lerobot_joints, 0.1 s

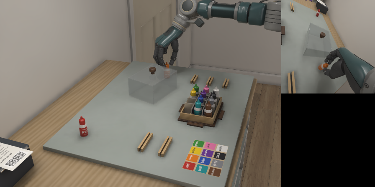R joints 71 61 -67 59 109 -67 -56, 615 -416 79, 0 1 -100, 70 71 1, 19, tips 15 30 124, 24 64 126, 6 65 125, -10 40 66, -21 39 60. Torso joints 632. Base. Camera 222 691 596, 37 -79 -48, -92 -40 -5
{"j1.pos": 70.8, "j2.pos": 61.1, "j3.pos": -67.3, "j4.pos": 58.5, "j5.pos": 109.5, "j6.pos": -67.2, "j7.pos": -56.0, "grip.pos": 20, "thumb_x.pos": 14.9, "thumb_y.pos": 30.0, "thumb_z.pos": 124.2, "index_x.pos": 23.9, "index_y.pos": 63.9, "index_z.pos": 125.6, "middle_x.pos": 5.9, "middle_y.pos": 64.8, "middle_z.pos": 125.0, "ring_x.pos": -9.6, "ring_y.pos": 40.4, "ring_z.pos": 65.8, "little_x.pos": -21.4, "little_y.pos": 38.7, "little_z.pos": 59.5, "t1.pos": 632.1, "forward.pos": 0.0, "left.pos": 0.0, "turn_left.pos": 0.0}

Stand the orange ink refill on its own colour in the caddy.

{"j1.pos": 70.4, "j2.pos": 61.0, "j3.pos": -67.3, "j4.pos": 58.3, "j5.pos": 109.6, "j6.pos": -66.9, "j7.pos": -56.3, "grip.pos": 13, "thumb_x.pos": 14.9, "thumb_y.pos": 32.6, "thumb_z.pos": 124.2, "index_x.pos": 23.9, "index_y.pos": 59.1, "index_z.pos": 125.5, "middle_x.pos": 5.8, "middle_y.pos": 61.7, "middle_z.pos": 124.6, "ring_x.pos": -10.1, "ring_y.pos": 40.4, "ring_z.pos": 66.2, "little_x.pos": -20.4, "little_y.pos": 38.7, "little_z.pos": 59.6, "t1.pos": 632.2, "forward.pos": 0.1, "left.pos": -0.1, "turn_left.pos": 0.0}
